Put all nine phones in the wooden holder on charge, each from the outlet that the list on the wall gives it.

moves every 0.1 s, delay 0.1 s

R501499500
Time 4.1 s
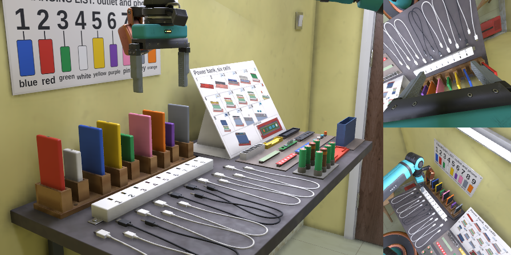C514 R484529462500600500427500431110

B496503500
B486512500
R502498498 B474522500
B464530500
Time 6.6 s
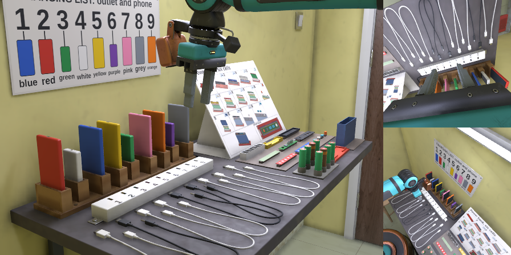C514 R504540470487599509437499422043

R524528544504496504500
R519523534503497503500
R511514520
hold
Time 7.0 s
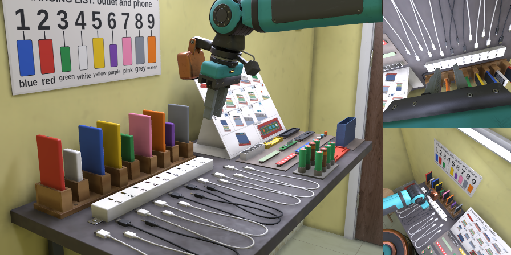C514 R511549486481597513442499419030

hold
hold
R501499499
hold
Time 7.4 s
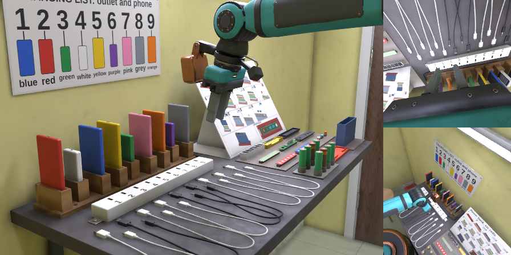C514 R513552489480597514443500418030

hold
R502498498
hold
hold
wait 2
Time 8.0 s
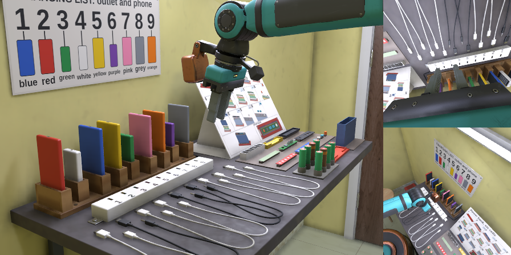C514 R514551489480597514443500418030

R506506513502501502500
R513513527504502506500
R518523540508503511500
R520528543511503514500
R521533543513503516500
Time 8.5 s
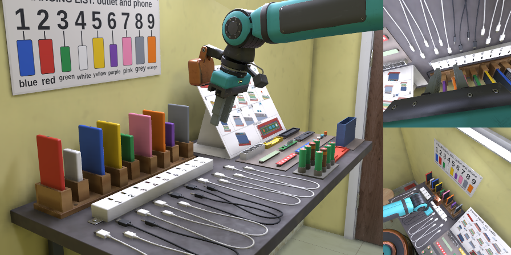C514 R517556497474595518441499419030

R521537542513504516500
R520540540513504515500
R518540536512504514500
R515536529509503510500
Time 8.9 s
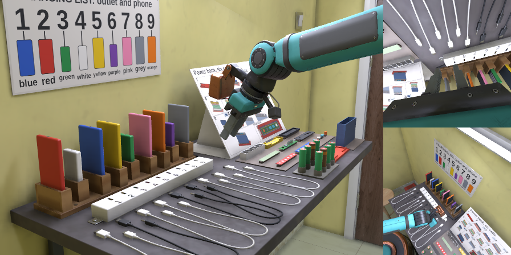C514 R524569512458584533438499421030

R511530521506502506500
R506518512
R503508505
hold
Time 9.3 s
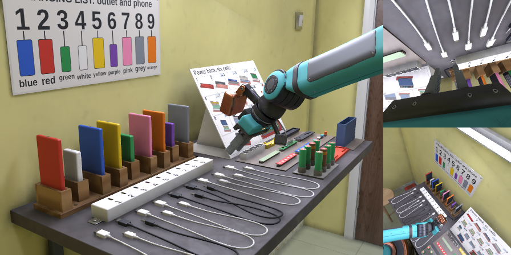C514 R528581521451577540436500423030

hold
hold
R498504500504500505500
R496509501507499509500
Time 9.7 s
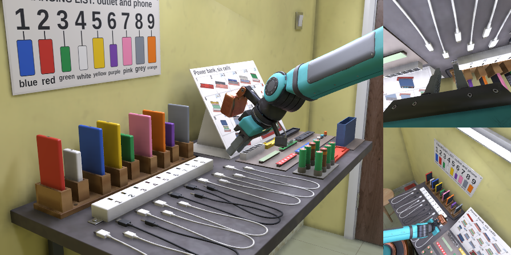C514 R528581521451577541436500423030

R497512501509499511500
R498510501508499510500
R499508500507499509500
R499508500507499508500
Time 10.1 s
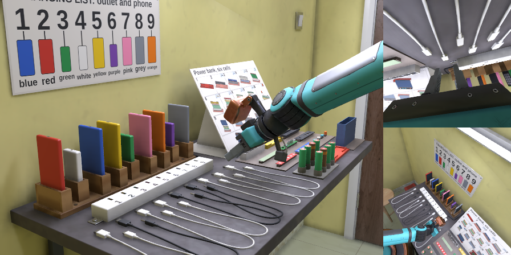C514 R526585522441566547437500422030

R499508500506500507500
R500509501505500506500
R500511501504500504500
R500513501
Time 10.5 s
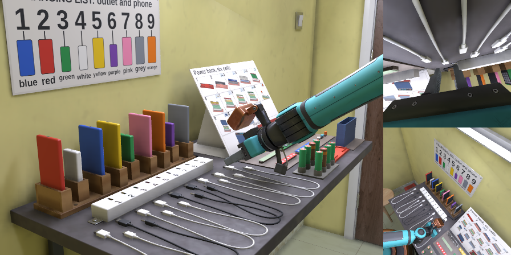C514 R526589522436557551438500422030

R500510500501500501500
hold
hold
hold
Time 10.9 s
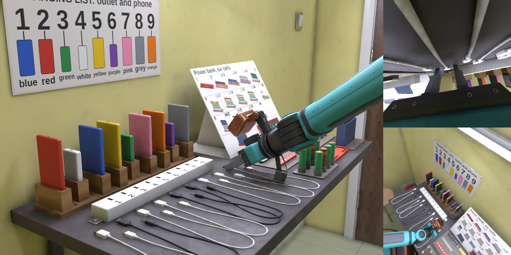C514 R526592522435555552438500422030

R500498499500500500470
hold
hold
R501499499
hold
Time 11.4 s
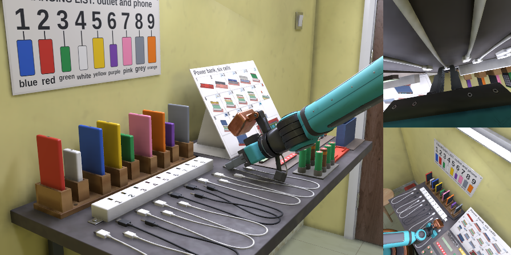C514 R526592522435555552438500422014

hold
R500490499500499500500
R499482498499497498500
R497478497496493495500
R496482496494489492500
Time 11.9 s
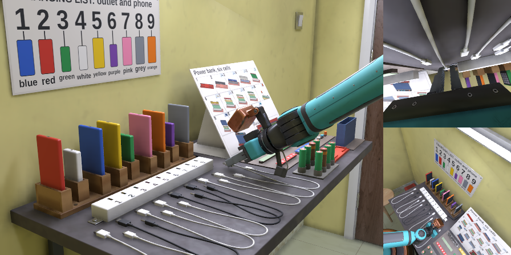C514 R526588522434557550439500420014

R495486495492486488500
R495489494492483486500
R495491494492481483500
R494492493492480483500
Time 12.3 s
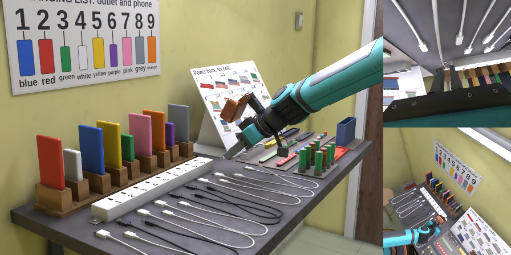C514 R524584521436568535452500412014

R494492493493480482500
R493492492494480481500
R493493491495480481500
R492494491496480481500
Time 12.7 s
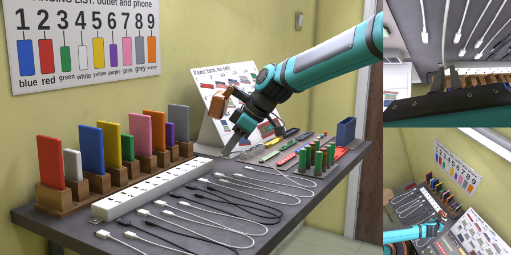C514 R521581518449585512478501402014

R491494490497480481500
R490494490499480481500
R490494490500480481500
R490495490501480481500
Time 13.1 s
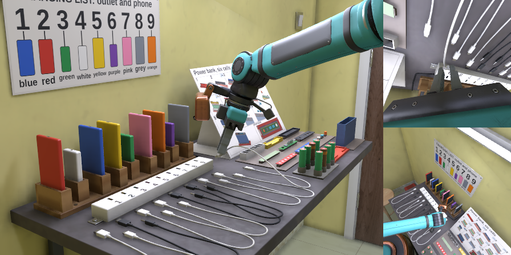C514 R518580515470595500503501400014

R491496490503480481500
R490497490504480481500
R490496490505480481500
R490497491506480481500
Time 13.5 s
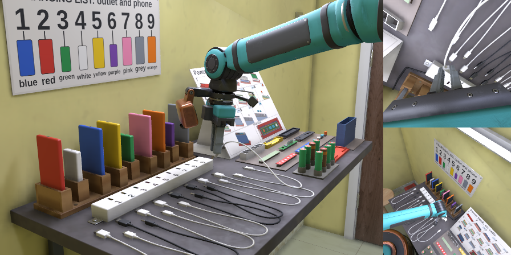C514 R515579512494600499528501404014

R490497492507480482500
R490497492508481483500
R490498493510481484500
R490499494511480484500
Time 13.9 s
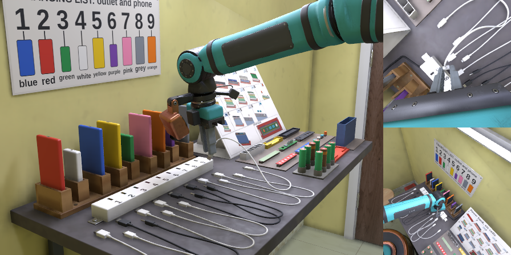C514 R511578509515598509551500414014

R490499494512480484500
R489499495512480485500
R485499497514481487500
R481500499514481488500
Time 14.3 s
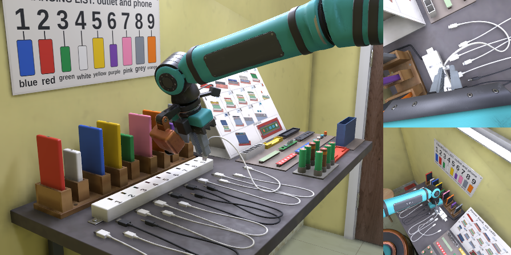C514 R507578507529591529571500429014

R474501504511486491500
R471503509506492495500
R478503509
R490501505
